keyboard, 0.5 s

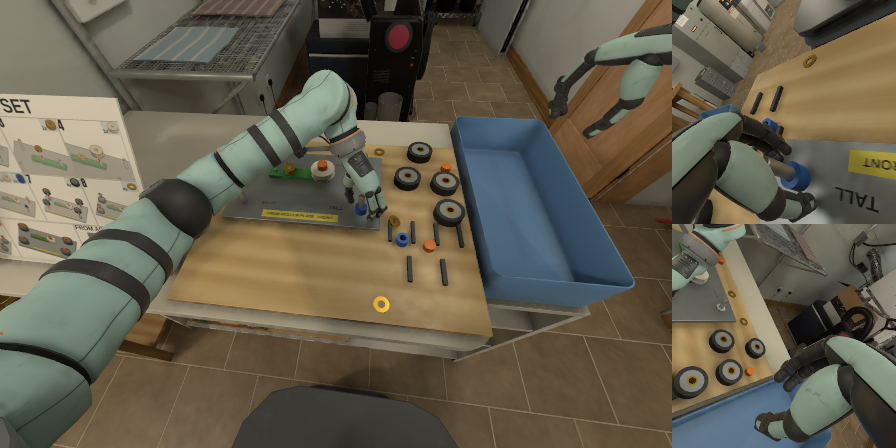R 300 200 297, 0 100 0, -39 0 92, 34, tips 12 16 105, 18 62 105, 3 62 105. L 38 404 321, 0 100 0, -68 0 73, 43, tips 13 -12 104, 17 -68 105, 4 -67 106. Base. Head 7 42. Camera 444, -3 82 57, 100 3 0

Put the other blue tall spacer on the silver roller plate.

L> d7 r48 w1 q26 x2 thumb 0 2 0 index 1 1 0
